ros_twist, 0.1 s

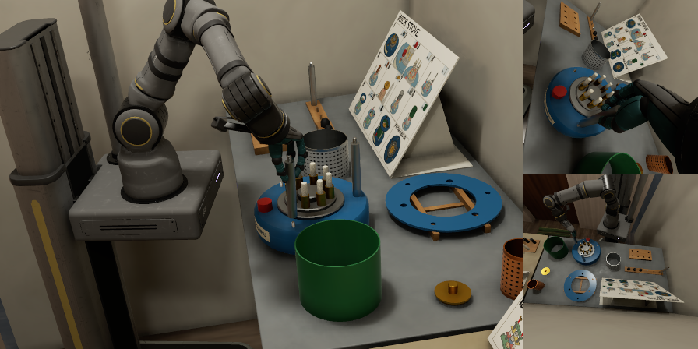R 390 -186 173, -1 0 -100, 50 86 0, 10, tips 12 26 104, 20 47 105, 5 51 105. Base. Camera 541 -1245 734, -17 87 -46, 99 13 -10

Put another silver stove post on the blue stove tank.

twist: {linear: {x: 0.004, y: 0.001, z: -0.029}, angular: {x: 0.00, y: 0.00, z: 0.00}}
gripper: {position: 0.000}
thumb: {thumb_x: 0.000, thumb_y: 0.000, thumb_z: 0.000}
index: {index_x: 0.000, index_y: 0.000, index_z: 0.000}
middle: {middle_x: 0.000, middle_y: 0.000, middle_z: 0.000}
cmd_vel: {linear: {x: 0.000, y: 0.000}, angular: {z: 0.00}}
